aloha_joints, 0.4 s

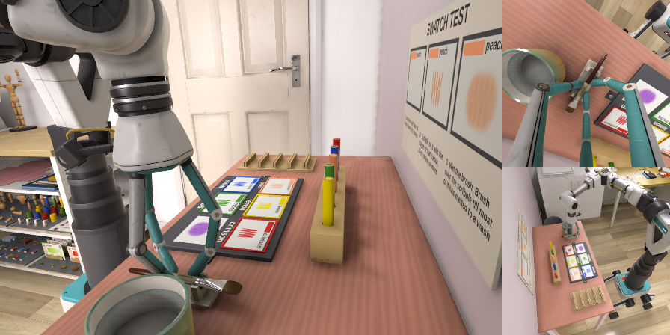R joints 106 70 -109 98 -90 77 117, 526 -366 788, 3 0 -100, -2 100 0, 18, tips 0 -12 200, 14 9 200, -15 9 199. Torso joints 250. Camera 731 -633 1024, -33 89 -31, 95 32 -7
[1.852, 1.217, -1.901, 1.711, -1.569, 1.349, 2.037, 0.11, 0.000, -0.012, 0.200, 0.014, 0.009, 0.200, -0.015, 0.009, 0.199, 0.250]

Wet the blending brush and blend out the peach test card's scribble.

[1.853, 1.217, -1.901, 1.711, -1.568, 1.349, 2.038, 0.02, 0.000, -0.005, 0.199, 0.014, 0.008, 0.199, -0.015, 0.008, 0.199, 0.250]
